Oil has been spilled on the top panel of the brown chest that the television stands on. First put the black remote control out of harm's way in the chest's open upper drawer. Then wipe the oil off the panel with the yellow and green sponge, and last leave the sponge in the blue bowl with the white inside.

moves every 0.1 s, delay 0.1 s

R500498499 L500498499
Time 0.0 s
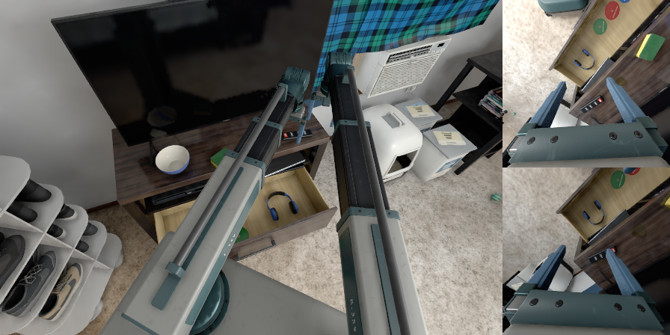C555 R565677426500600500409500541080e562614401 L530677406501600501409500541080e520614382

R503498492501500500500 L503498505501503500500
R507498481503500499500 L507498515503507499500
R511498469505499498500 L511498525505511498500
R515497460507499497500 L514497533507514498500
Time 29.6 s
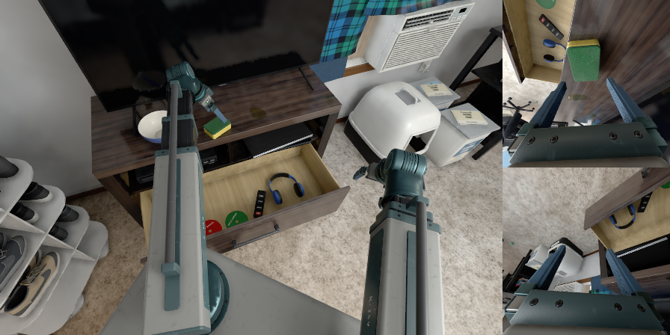C555 R592671355515591540406500535080e573614306 L464671429530590531428500570080e450614386

hold
hold
hold
hold
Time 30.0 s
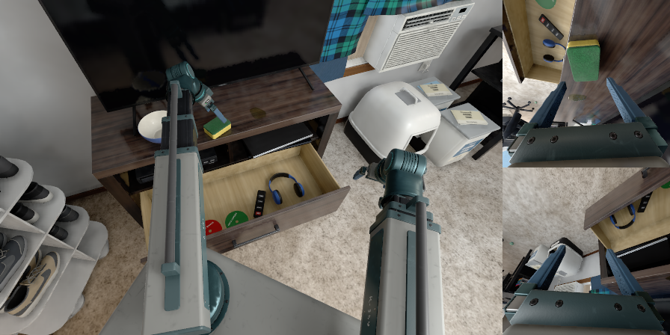C555 R592671355515591540406500535080e573614306 L464671429529590531428500570080e450614385

L501498499
hold
hold
hold
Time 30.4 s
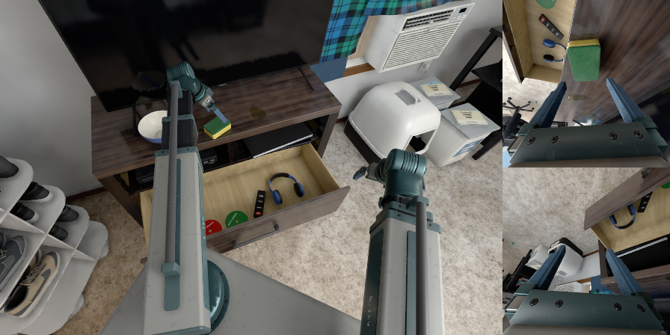C555 R592671355515591540406500535080e573614306 L464671429529590531428500570080e450614385

R500501499 L500501499
R500507499e500509500 L500507499e500509501
R500516499e500516500 L500516499e501516501
R500523499e501522502 L500523499e501522502
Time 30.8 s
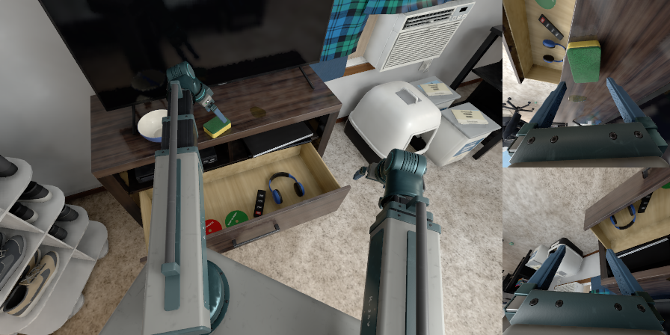C555 R592671355515591540406500535080e573613306 L464671429529591531428500570080e450613385

R500526499e501524502 L500526499e501524502
R500524499e501523501 L500524499e501523502
R500519499e500521499 L500519499e499521500
R500511499e500513499 L500510499e499513500
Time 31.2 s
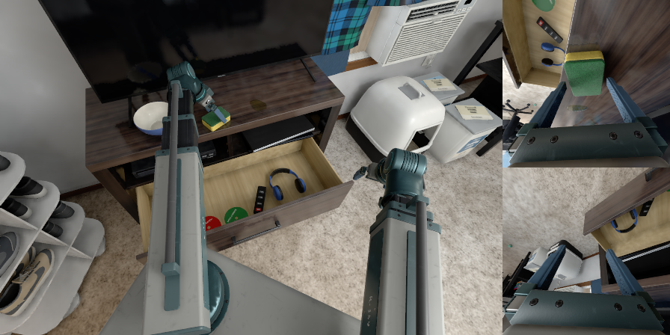C555 R592671355515591539406500535080e573613306 L464671429529591530428500570080e450613386

hold
hold
hold
hold
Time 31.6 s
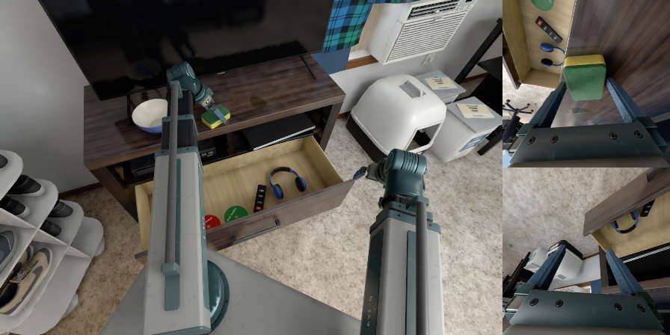C555 R592671355515591540406500535080e573614306 L464671429529590531428500570080e450614385

L500499499500500500469
hold
hold
hold
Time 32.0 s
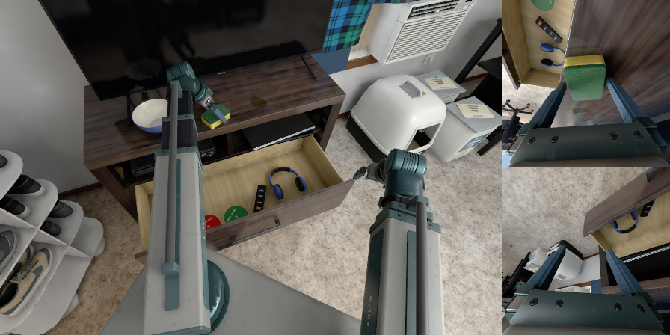C555 R592671355515591540406500535080e573614306 L464671429529591531428500570080e450614385

hold
hold
hold
hold
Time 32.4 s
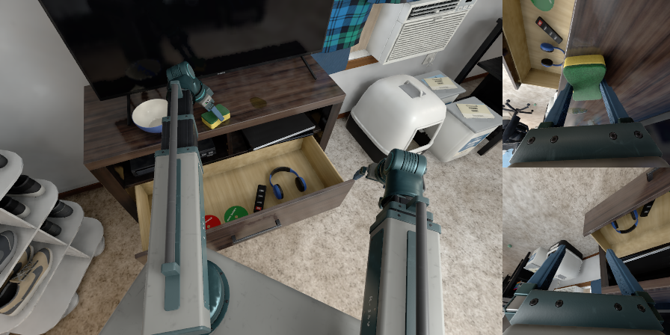C555 R592671355515591540406500535080e573614306 L464671429529591531428500570050e450614385

hold
hold
L503494502503500497500
L508490508506500494500
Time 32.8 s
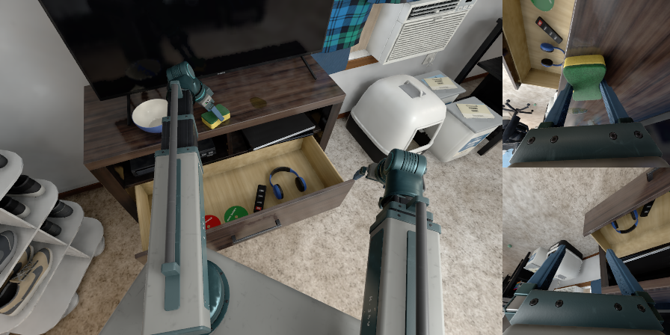C555 R592671355515591540406500535080e573614306 L464670430531590532428500570050e450614385

L518488519507500493500
L527489530506500494500
L531493534
L529496531502500499500
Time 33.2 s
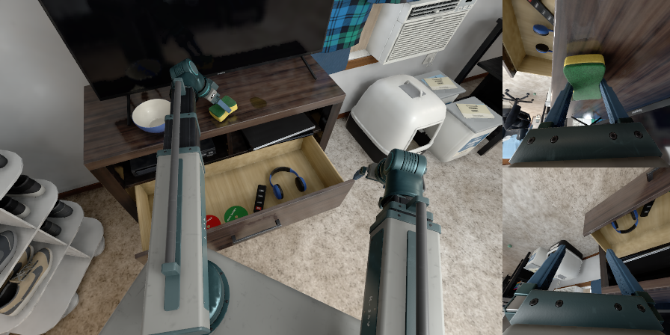C555 R592671355515591540406500535080e573614306 L474667441538584539428500569050e454614391

L522497522
L513498513
L506498505
hold
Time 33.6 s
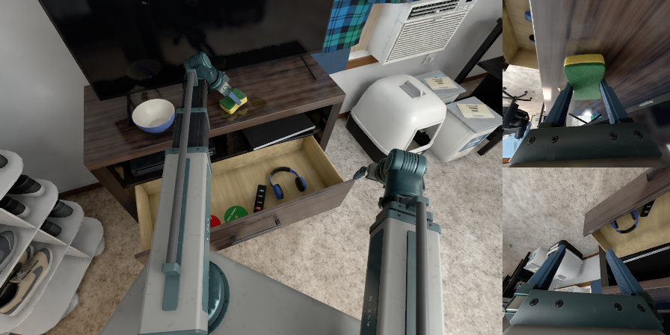C555 R592671355515591539406500535080e573614306 L480667448538584539428500570050e459614397

hold
hold
hold
hold
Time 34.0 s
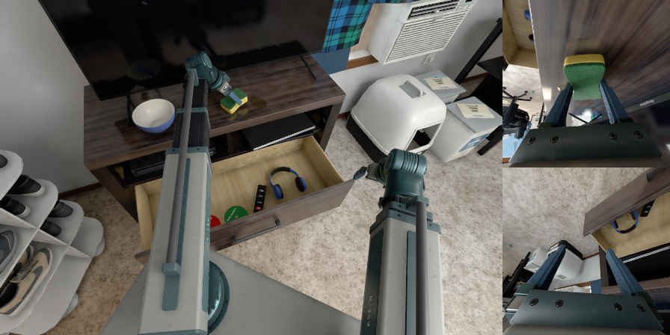C555 R592671355515591539406500535080e573614306 L480667448538584539428500570050e459614398

L499498499
hold
hold
hold
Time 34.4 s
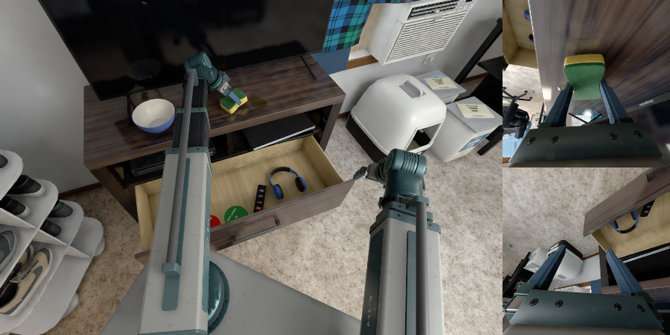C555 R592671355515591539406500535080e573614306 L480667448538584539428500570050e459614398

L502503502497500503500
L505509506493500507500
L511512510490500509500
L516512511490500510500
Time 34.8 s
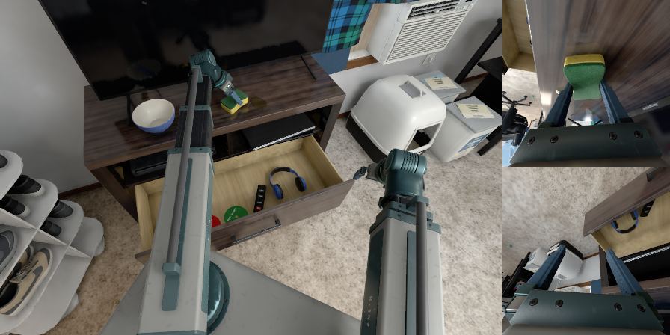C555 R592671355515591539406500535080e573614306 L482670450531589532428500570050e465614405

L522507511493500507500
L529502512
R500499500 L533500512
L535499512
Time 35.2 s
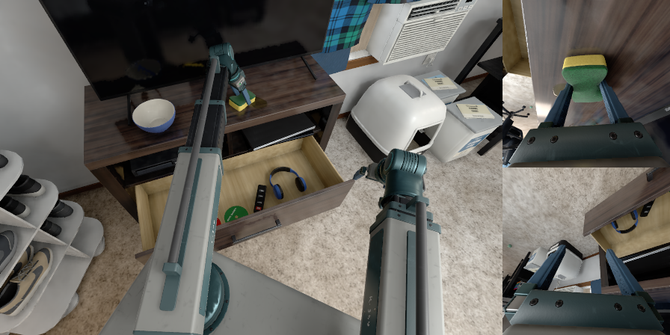C555 R592671355515591540406500535080e573614306 L491672455525593526428500570050e474614412

L535499512
L535498512
L534498512
L534498510
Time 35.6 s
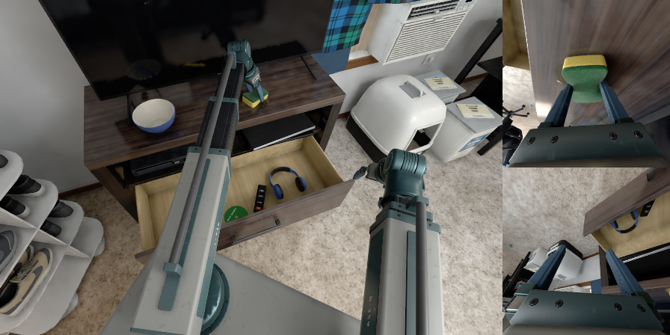C555 R592671355515591540406500535080e573614306 L504672460525593526428500570050e485614418

L532498502
L528498492
L515498481500500500500
L501498474
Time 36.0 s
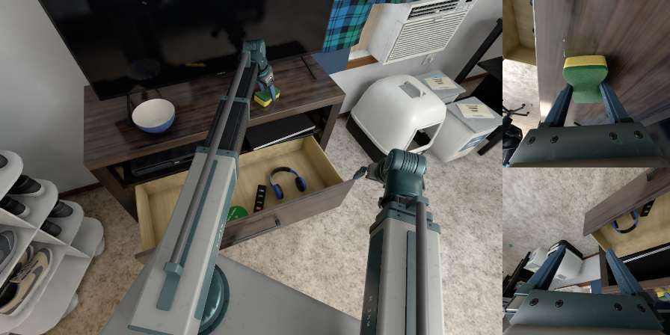C555 R592671355515591540406500535080e573614306 L516672458525593527428499569050e496614417

L485498475
L473498480
L467499485
L466499486
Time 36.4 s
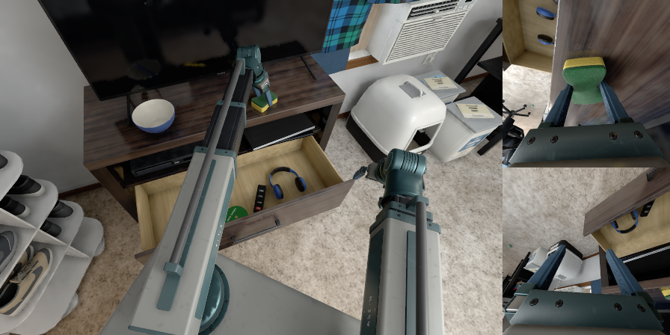C555 R592671355515591540406500535080e573614306 L509672451525593527428500569050e492614410

R500499499 L466499489
L467499493
L474499507
L486499520
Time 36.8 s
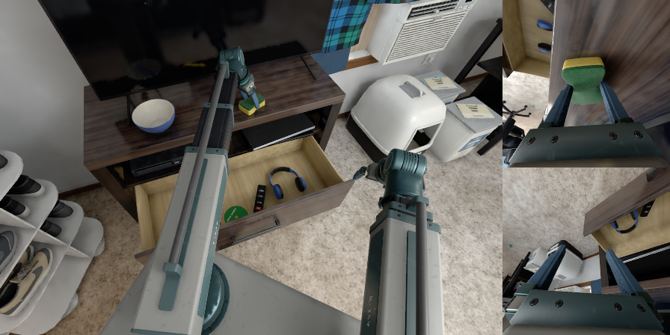C555 R592671355515591540406500535080e573614306 L496672448526593527428500570050e480614406

L504499523
L520499519
L530499515
L533499514
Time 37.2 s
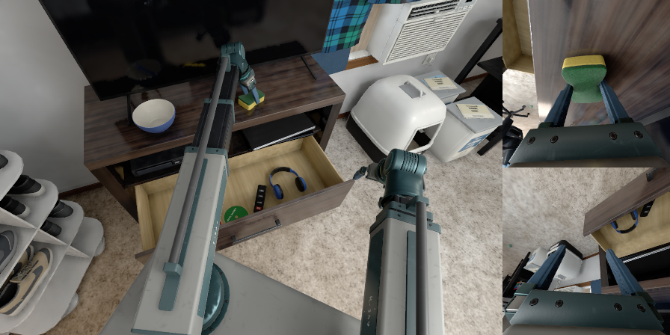C555 R592671355515591540406500535080e573614306 L501672457525593526428500569050e484614416

L534499512
L533498509
L530498498
L522498487
